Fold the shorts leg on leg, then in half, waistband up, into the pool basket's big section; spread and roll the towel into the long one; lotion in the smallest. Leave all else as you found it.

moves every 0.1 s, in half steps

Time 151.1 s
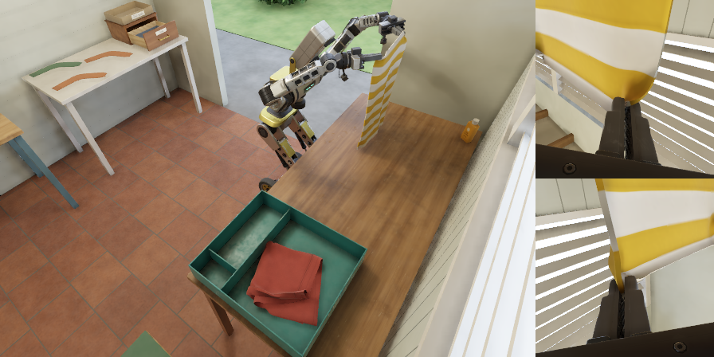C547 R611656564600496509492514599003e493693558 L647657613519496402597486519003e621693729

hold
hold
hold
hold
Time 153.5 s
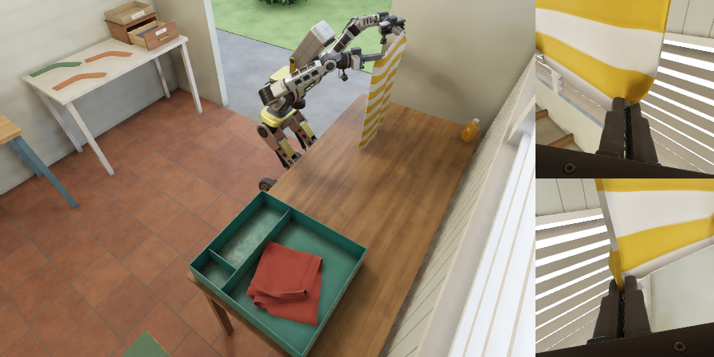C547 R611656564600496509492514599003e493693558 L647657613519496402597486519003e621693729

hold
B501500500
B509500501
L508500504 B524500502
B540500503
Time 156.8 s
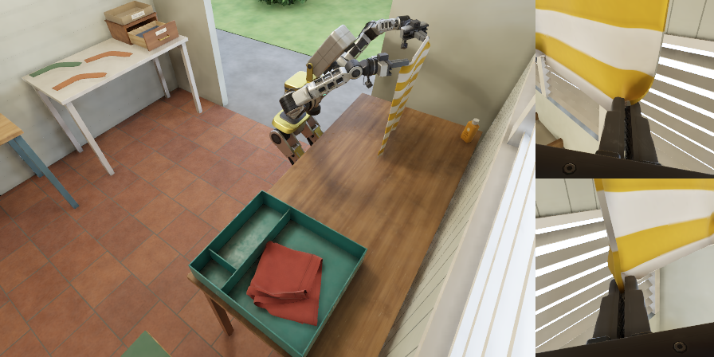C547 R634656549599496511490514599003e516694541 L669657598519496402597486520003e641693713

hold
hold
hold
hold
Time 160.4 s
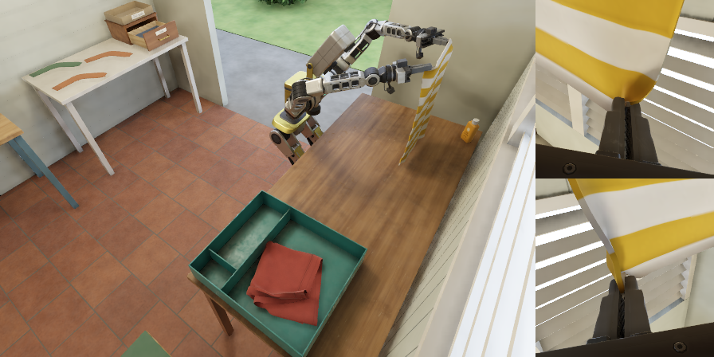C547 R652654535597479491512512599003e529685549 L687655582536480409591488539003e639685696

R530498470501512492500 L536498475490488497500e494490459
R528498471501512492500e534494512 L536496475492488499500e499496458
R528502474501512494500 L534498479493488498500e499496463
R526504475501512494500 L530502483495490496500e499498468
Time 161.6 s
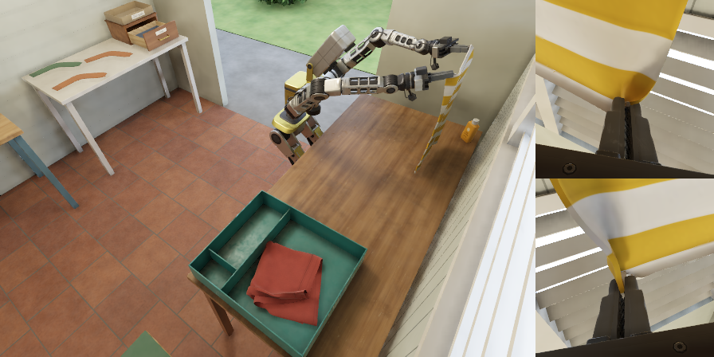C547 R669656522591468474530510595003e549686554 L704656569550469419583490555003e642687676

R520504477501512494500e532508509 L528502487495490496500e509514468
R520506477501510494500 L528502487495488496500e509516468
R522506476501510494500 L528502487494488499500e507518467
R522504476501512494500 L529504485494488499500e507518467
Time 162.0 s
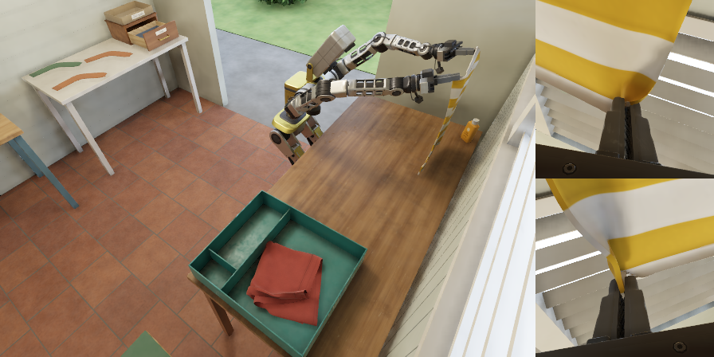C547 R674657519588465469536509593003e556689555 L708657565555466423579491560003e644691670

R520504477501512494500 L528502487495490496500e507520467
R519504476501510494500e534522505 L529502488495490496500e505520464
R521506474499510496500e537528502 L528502487494488499500e504522462
R519506476499510496500e536524508 L526502488494488499500
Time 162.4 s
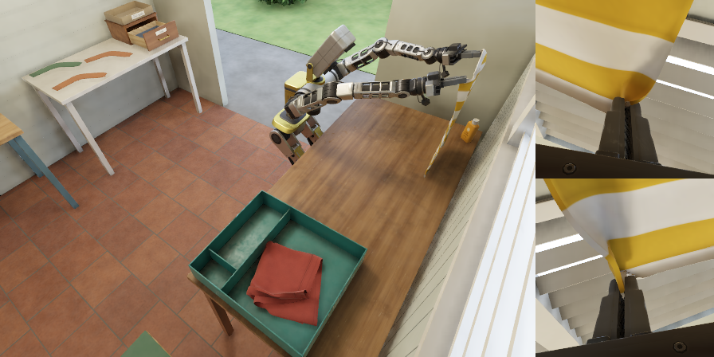C547 R679658515586463464541508591003e564693556 L713658561559463428576493565003e645695662

R511502484500508497500e523514507 L520502497
hold
hold
hold
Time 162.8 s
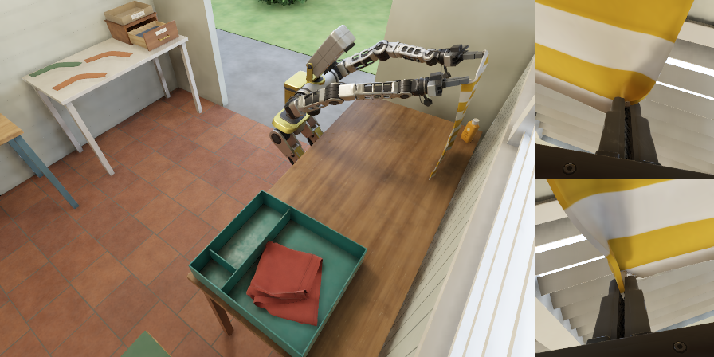C547 R680658514585462463543508590003e566695557 L715658560559462429575493566003e645697659

hold
hold
hold
hold
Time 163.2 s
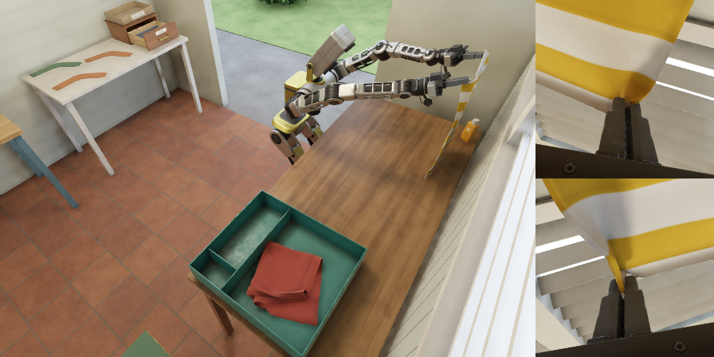C547 R680658514585462463543508590003e566695557 L715658560559462429575493566003e645697659

hold
hold
hold
hold
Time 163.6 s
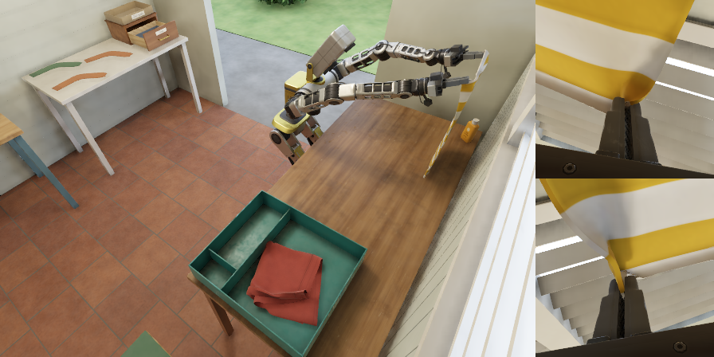C547 R680658514585462463543508590003e566695557 L715658560559462429575493566003e645697659

hold
hold
hold
hold
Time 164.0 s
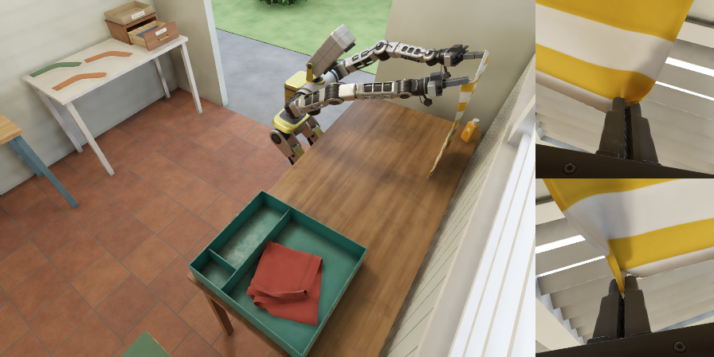C547 R680658514585462463543508590003e566695557 L715658560559462429575493566003e645697659

hold
hold
hold
hold
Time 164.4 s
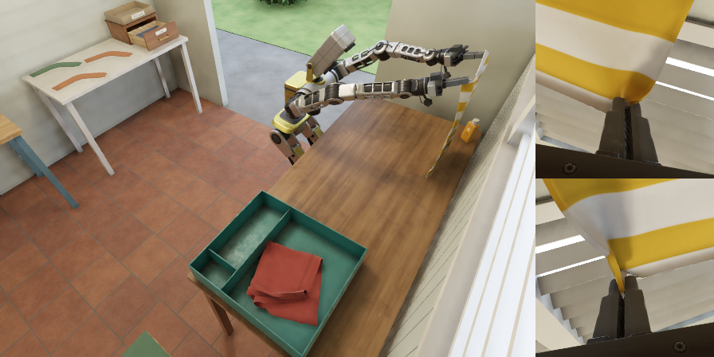C547 R680658514585462463543508590003e566695557 L715658560559462429575493566003e645697659

hold
hold
hold
hold
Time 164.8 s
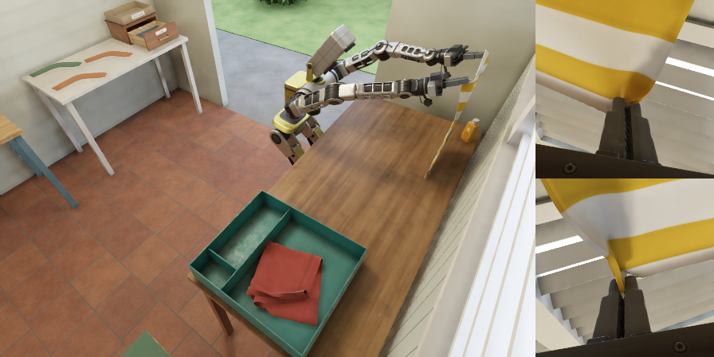C547 R680658514585462463543508590003e566695557 L715658560559462429575493566003e645697659

hold
hold
hold
hold
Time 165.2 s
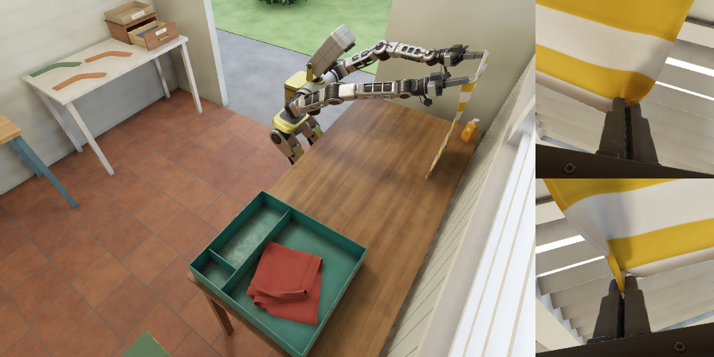C547 R680658514585462463543508590003e566695557 L715658560559462429575493566003e645697659

hold
hold
hold
hold
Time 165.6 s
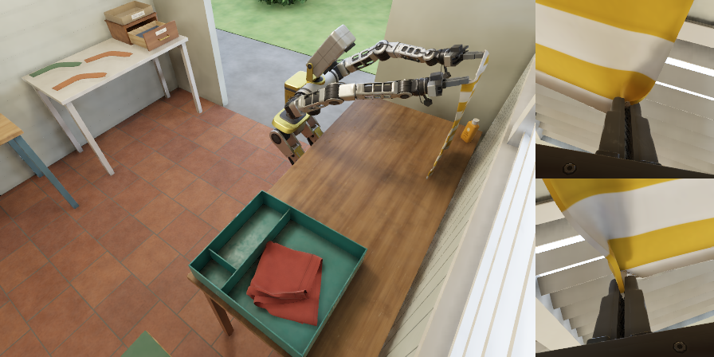C547 R680658514585462463543508590003e566695557 L715658560559462429575493566003e645697659

hold
hold
hold
hold
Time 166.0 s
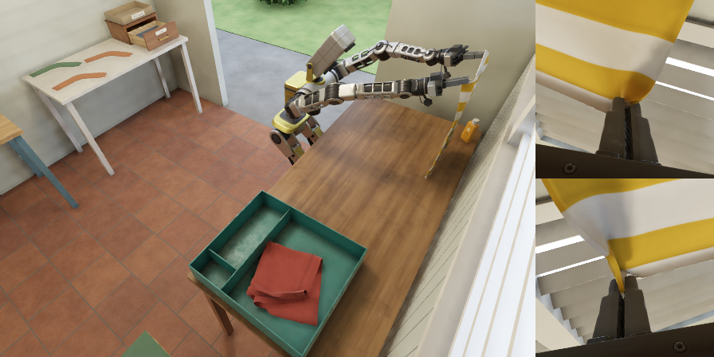C547 R680658514585462463543508590003e566695557 L715658560559462429575493566003e645697659

hold
hold
hold
hold
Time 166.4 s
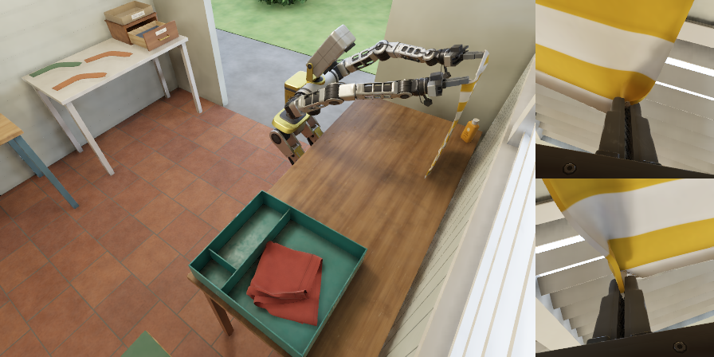C547 R680658514585462463543508590003e566695557 L715658560559462429575493566003e645697659

hold
hold
hold
hold
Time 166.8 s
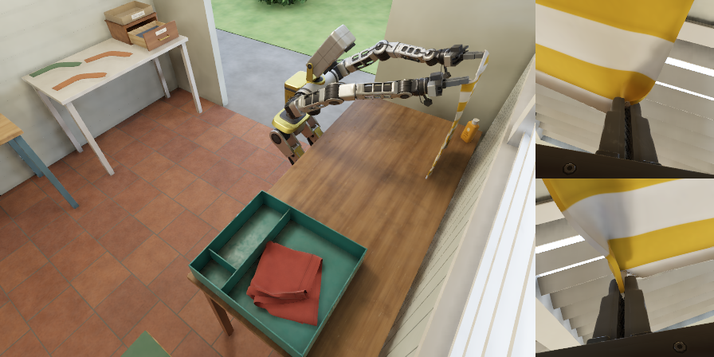C547 R680658514585462463543508590003e566695557 L715658560559462429575493566003e645697659

hold
hold
hold
R491508494501502502500 L500504510502498499500
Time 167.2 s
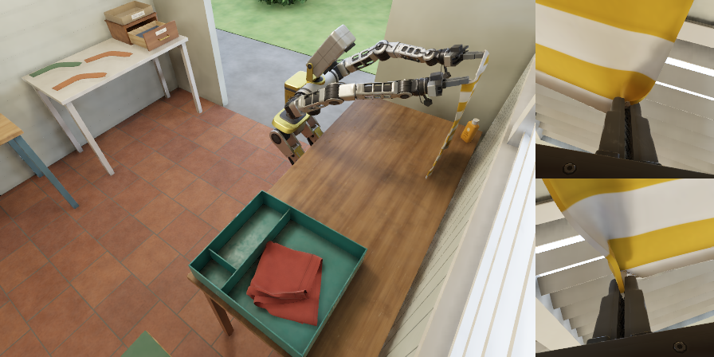C547 R680658515585462463542508590003e566695557 L714658560559463429575492566003e645697659

R484516499502500503500 L494512512503500500500
R481520502502500503500 L491514514504502502500
R484520502502498503500e471494482 L492514516504502502500
R484520502501498504500e471498479 L492516516504502502500
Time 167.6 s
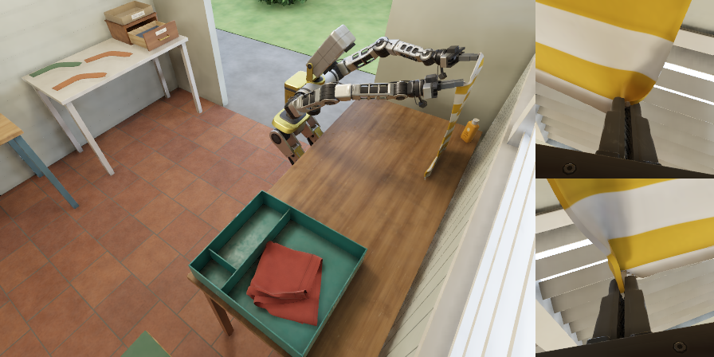C547 R677661516587465465540508591003e561693554 L712661562557466426577491563003e647696665

R484522502502498506500e471498482 L489516516504502502500
R479520506502496506500e467498480 L488518517504502502500
R476522508502496506500e465500477 L487520520504504502500
R476522508502494506500 L486520521505506504500
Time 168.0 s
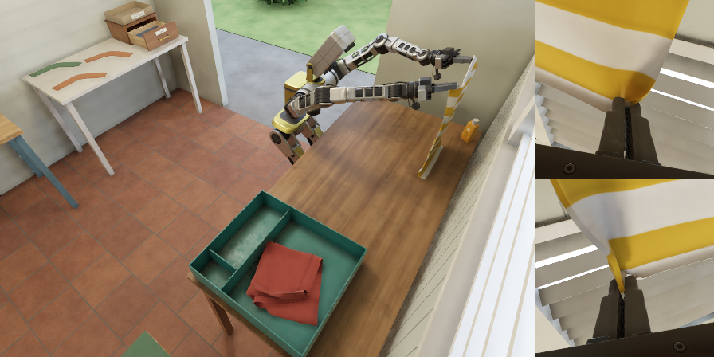C547 R674666518590469468536509593003e554693549 L709666565555469422579491560003e648694672

R477522510502494506500 L483520520507506502500
R476524508500494507500 L483520520507506502500
R476524508500494507500 L484522519505506504500
R477524510502494506500 L484522519504506502500
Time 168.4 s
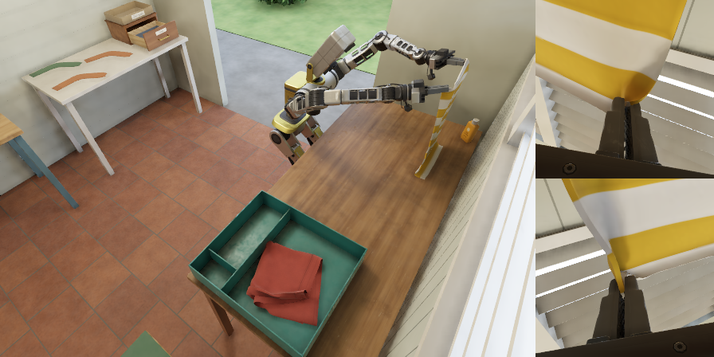C547 R669671522593475475529510595003e547693545 L704671569550475417584490554004e648694680

R477524510502494506500 L484520519506508501500
R477524510502494506500 L484520519507508502500
R476524511500494507500 L482522519507506502500
R474526512494492509500 L480524520510506497500
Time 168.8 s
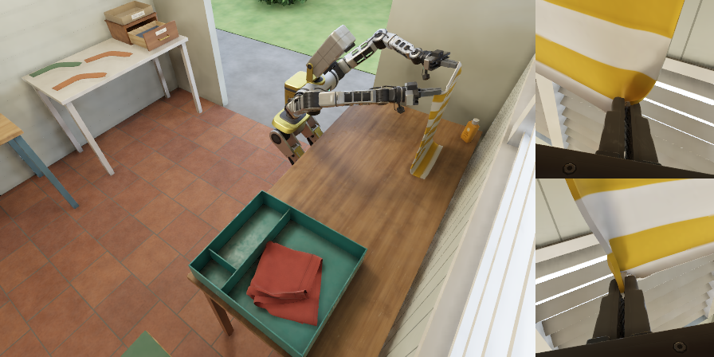C547 R664676525596480480522511597003e541693543 L699676572546480413587489548003e649694686

R472530513488492511500 L480526523513508490500
R474532515486492511500 L480530523514508489500
R474532515486492511500 L479530521514508489500
R474532515486492511500 L477530520516508488500
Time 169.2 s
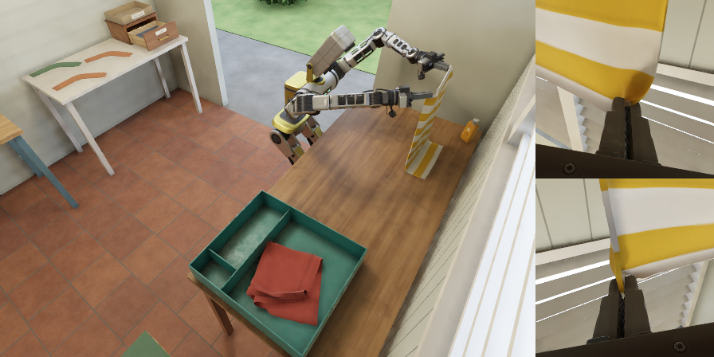C547 R659682529598486489514522596003e533695540 L694682576538486409589478541003e649695694

R474532515484494512500 L479532521515508486500
R472534516484492512500 L477532523515508486500
R472532516484492512500 L477530523516508488500
R471534515484492512500 L477530520518508487500
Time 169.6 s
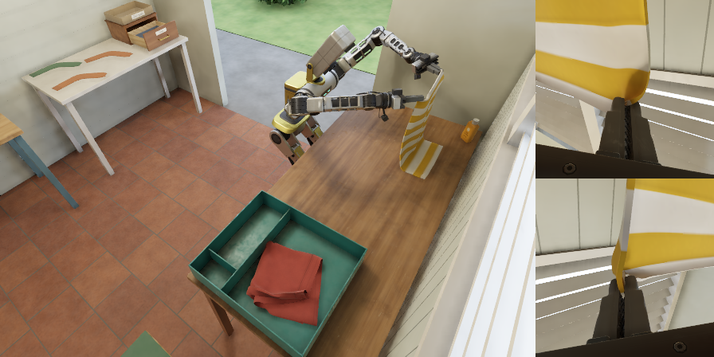C547 R653689533600493496506534594003e527696538 L689689581531493405589466532003e649696701

R472534516484492512500 L477532520518508487500
R475532517484492512500 L479532521516508488500
R474532515484492512500 L477530523516508488500
R472534516485492514500 L477534523518510487500
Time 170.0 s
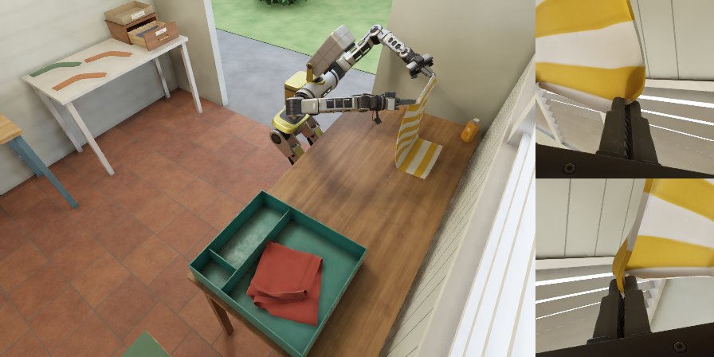C547 R648695537600500502498543590003e521697538 L684694584526501403587457523003e647696706

R472534516485492514500 L476532521518510487500
R472534516484492512500 L479532521516508488500
R472534516484492512500 L479532521515508486500
R472534516484492509500 L476532521512508486500
